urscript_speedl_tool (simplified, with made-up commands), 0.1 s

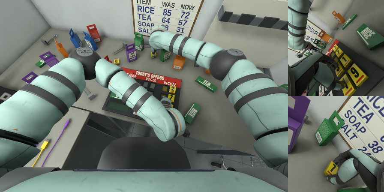R 60 488 540, 0 100 0, 8 0 100, 32, tips 13 15 104, 18 60 105, 4 60 105. L 80 467 168, -11 99 7, -25 4 -97, 43, tips 10 -11 104, 17 -67 105, 3 -67 105. Base. Head 0 54. Camera 503, 0 89 45, 100 0 0

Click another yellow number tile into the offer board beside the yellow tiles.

right: speedl(in_tool([-0.010, -0.005, -0.076, 0.00, 0.00, 0.00]), a=5)
right: rq_move(198)
right: set_thumb([0.000, 0.000, 0.000])
right: set_index([0.000, 0.000, 0.000])
right: set_middle([0.000, 0.000, 0.000])
left: speedl(in_tool([-0.010, -0.010, -0.069, 0.00, 0.00, 0.00]), a=5)
left: rq_move(83)
left: set_thumb([0.000, 0.042, -0.008])
left: set_index([0.000, -0.030, 0.000])
left: set_middle([0.000, -0.040, 0.000])
set_base([0.000, 0.000, 0.00])
set_head([0.00, 0.00])
